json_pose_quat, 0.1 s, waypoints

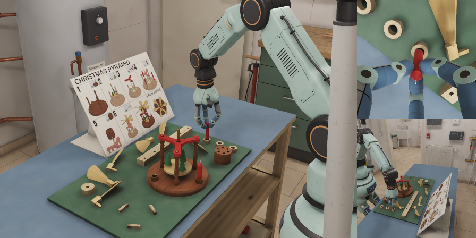R 462 -225 90, -10 -3 -99, 98 18 -11, 8, tips 0 -12 146, 11 6 146, -10 6 146. Base. Camera -161 903 738, 50 -75 -44, -83 -56 2
{"arm": {"position": [0.462, -0.225, 0.090], "rotation": [0.032, -0.638, -0.768, 0.043], "gripper": 0.008, "thumb": [0.000, -0.012, 0.146], "index": [0.011, 0.006, 0.146], "middle": [-0.010, 0.006, 0.146]}, "base": [0.000, 0.000, 0.000]}

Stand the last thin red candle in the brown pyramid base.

{"arm": {"position": [0.462, -0.225, 0.097], "rotation": [0.032, -0.638, -0.768, 0.039], "gripper": 0.000, "thumb": [0.000, -0.001, 0.140], "index": [-0.004, -0.002, 0.137], "middle": [0.005, -0.003, 0.136]}}
